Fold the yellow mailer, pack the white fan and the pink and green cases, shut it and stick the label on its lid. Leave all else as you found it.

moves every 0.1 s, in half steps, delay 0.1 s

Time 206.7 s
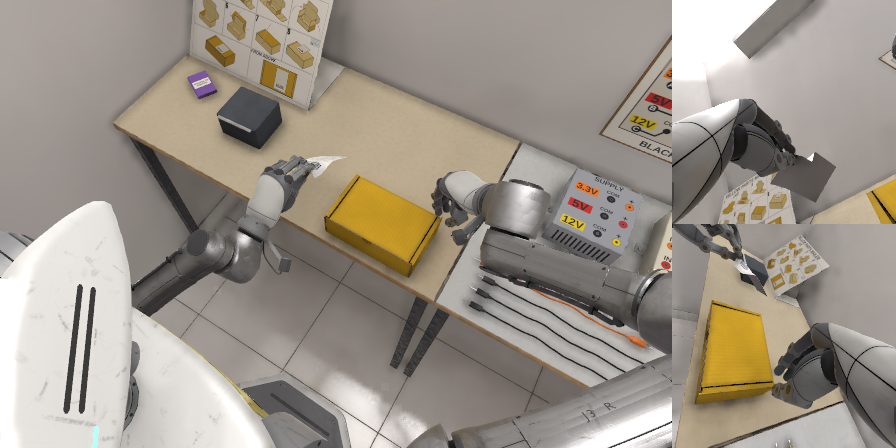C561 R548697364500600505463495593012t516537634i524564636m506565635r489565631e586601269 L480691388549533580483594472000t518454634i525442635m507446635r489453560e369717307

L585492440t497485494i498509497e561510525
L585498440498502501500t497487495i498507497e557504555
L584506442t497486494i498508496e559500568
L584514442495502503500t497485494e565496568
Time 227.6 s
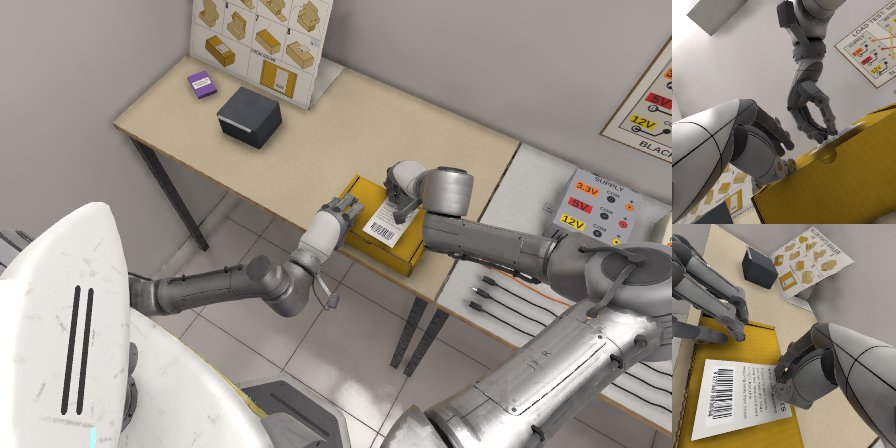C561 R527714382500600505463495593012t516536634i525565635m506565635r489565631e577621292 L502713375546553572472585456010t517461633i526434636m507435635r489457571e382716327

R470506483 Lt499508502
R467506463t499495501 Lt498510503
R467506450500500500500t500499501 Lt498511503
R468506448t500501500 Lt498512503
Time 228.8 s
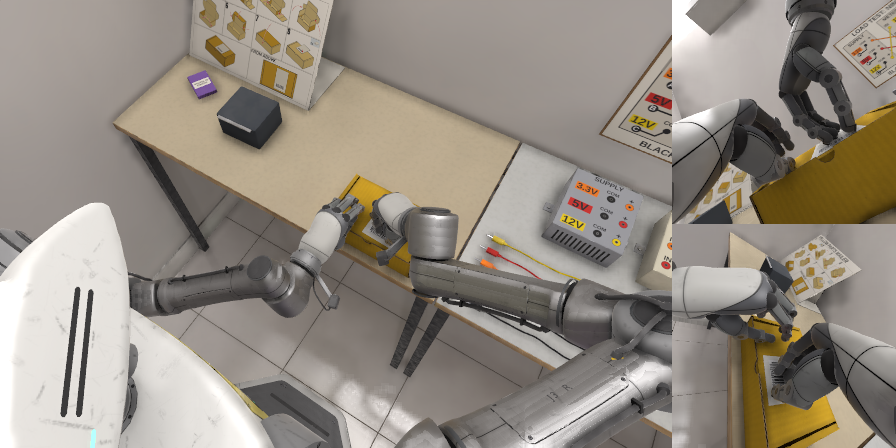C561 R520714363500600505463495593013t516535635i525565635m506565635r489565631e584627279 L503713375546553571471585455009t517460633i526435636m507435635r489457571e382716327

R530500547 Lt497519503
R529500549 Lt496520503
R532500547 Lt496521503
R530502545 Lt496522503
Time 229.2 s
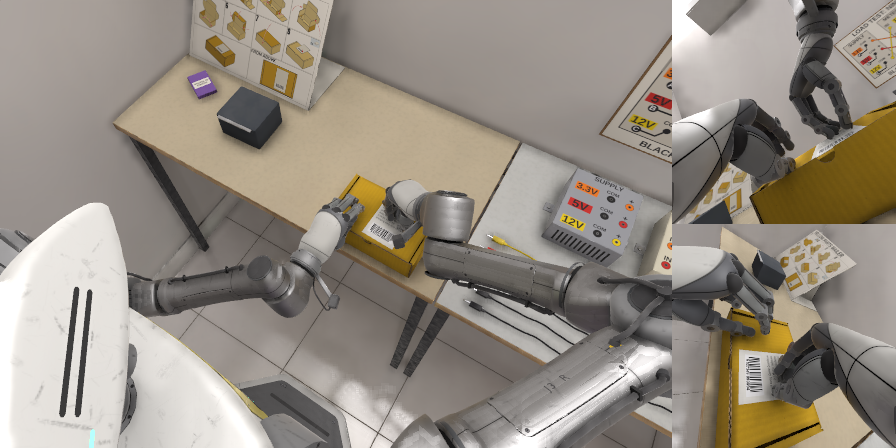C561 R527714372500600504462496593012t516536635i525565635m506565635r489565631e582622284 L503713375546553571472585455010t517461634i526435636m507435635r489457571e382716327

R517502528t500500499
R507504511 Lt496523502
Lt496524502
hold
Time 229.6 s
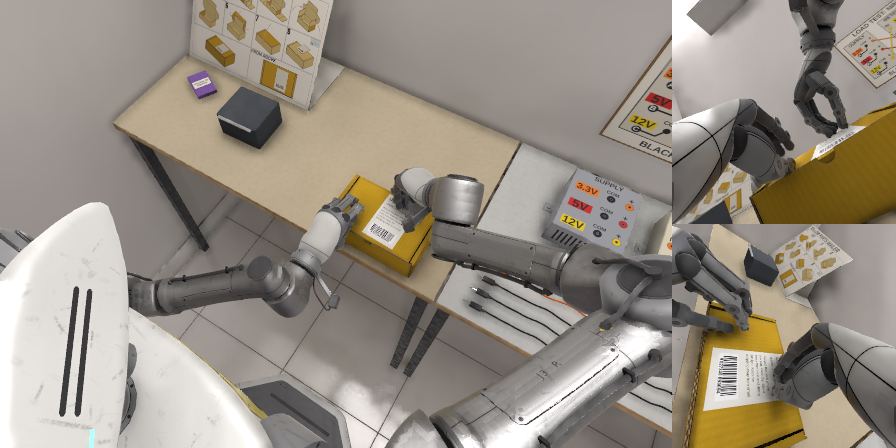C561 R531714378500600504462496593012t516536634i525565635m506565635r489565631e580620287 L503713375546553571472585455010t517461634i526435636m507435635r489457571e382716327

Lt496525503
R499496498t499497501i500503500m500503500r500503500 L498506499t495527502i500498500m500498500
R498464491t499493501i500506500m501508500r500507500 L493476504t495532501i500494500m500494500
R501430482t498489501i500509500m500510500r500510500 L481444515498500501500t494536500i500491500m500491500
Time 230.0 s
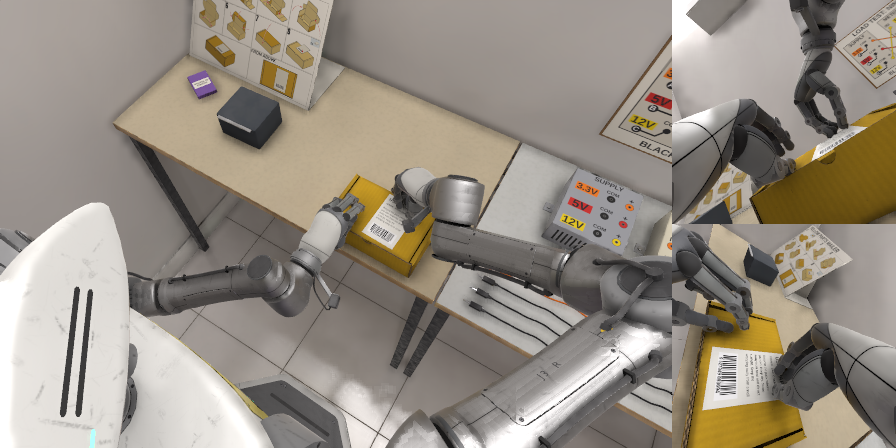C561 R531714378500600504463496593013t516536634i525565635m506565635r489566631e580620287 L503713375546553571472585455012t516463634i526434636m507434635r489457571e383716327

R522426463t498489500i500510500m500510500r500511500 L461440540494500505500t495533498i500490500m500490500
R544444444i500508500m500507500e519434445 L445450563489500507500t498515498i500492500m500492501
R558456434e520438433 L441460576489500507500t502488500m500496500
R562460433e516440432 L443462579489500507500t503479501
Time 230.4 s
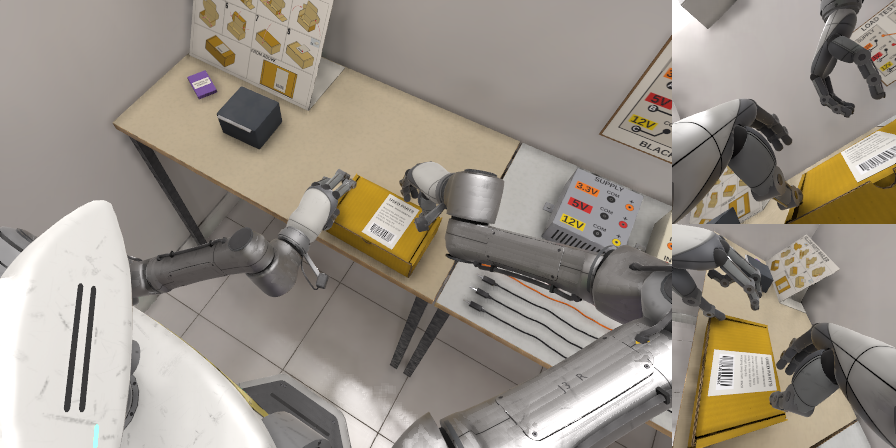C561 R536701371500600505463495593037t514524634i525577635m506577635r489578631e583608278 L496702383544558569469582451061t510500633i526423636m507423635r489457571e377712337

R562460433e509436434 L440462580488500507500t503481501
R559460434e502432438 L443464573488500507500t502490500
R559460434e495428442 L463478545492500506500
R556462438 L487490515
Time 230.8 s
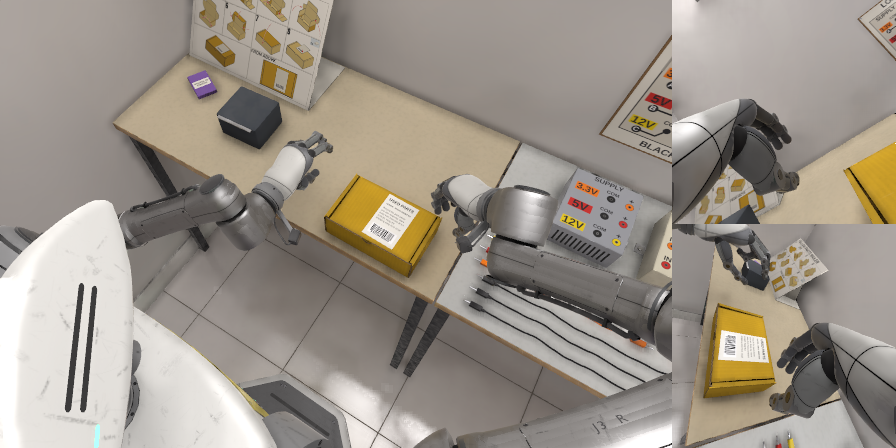C561 R549692357500600506463495593039t514523634i525578635m507579635r489579631e586595263 L484695400541566563465575444041t514479634i526421636m507422635r489457571e366700354

R537476459 L498498501
R513490483
hold
hold
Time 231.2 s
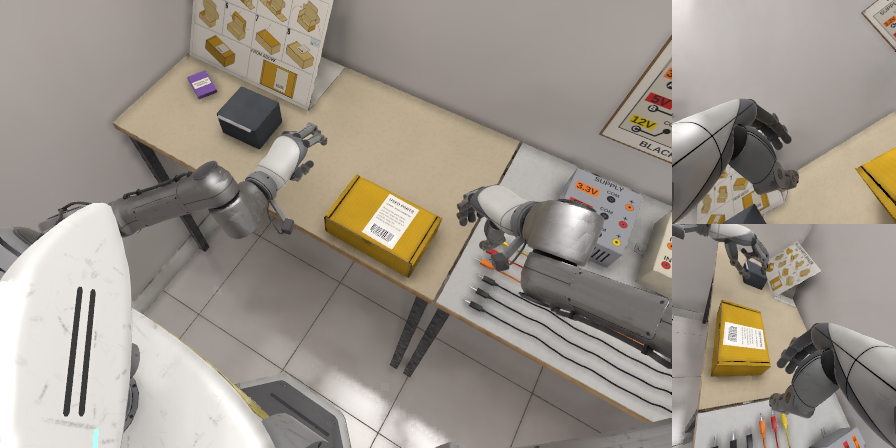C561 R557687349500600506463495593039t514523634i525578635m507579635r489579631e585586255 L482694402540567562464574443040t514478634i526421636m507422635r489457571e364698356

hold
hold
R499498496 L497498495
hold
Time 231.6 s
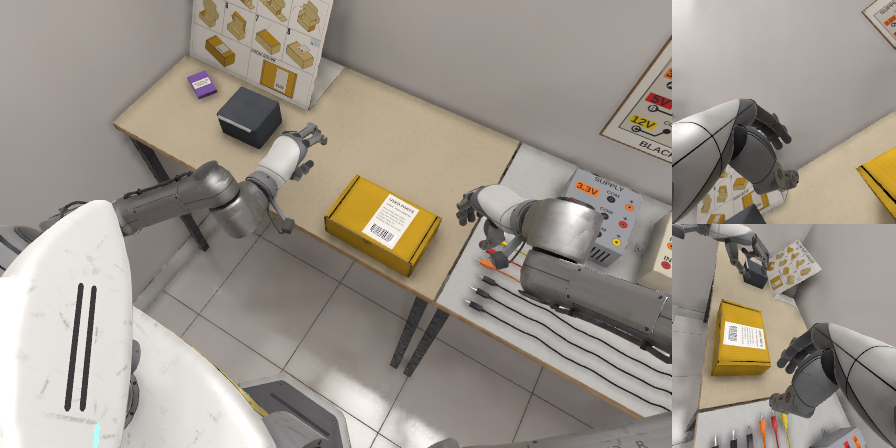C561 R557687349500600505463496593039t514523634i525578635m507579635r489579631e585585255 L482694402540567562464574443040t514478634i526421636m507422635r489457571e365698356

hold
L499500498
hold
hold
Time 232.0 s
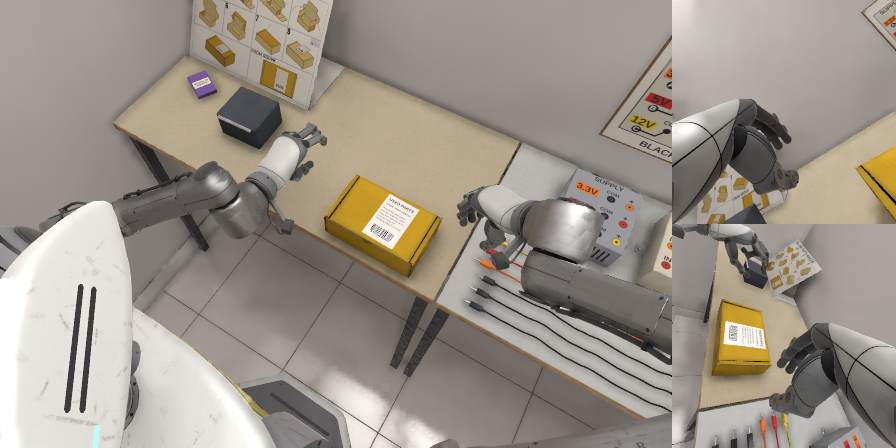C561 R558687349500600505463496593039t514523634i525578635m507579635r489579631e585585255 L482694402540567562464574443040t514478634i526421636m507422635r489457571e364698356

hold
hold
hold
hold
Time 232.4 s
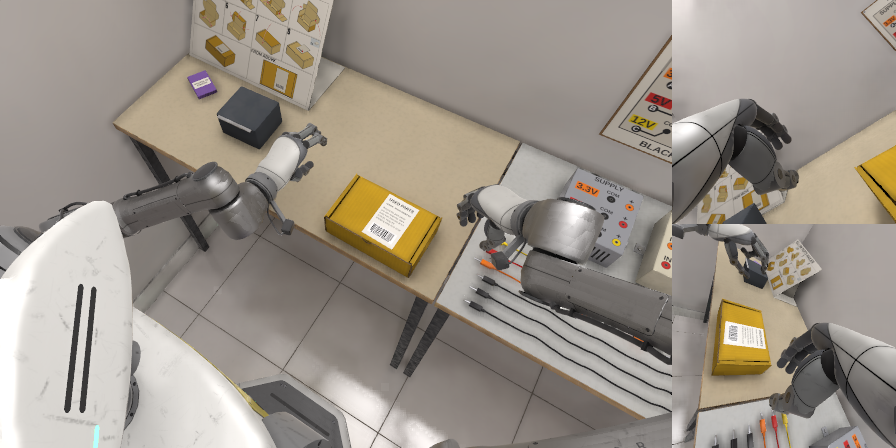C561 R558687349500600505462496593039t514523634i525578635m507579635r489579631e585585255 L482694402540567562464574443040t514478634i526421636m507422635r489457571e364698356

done
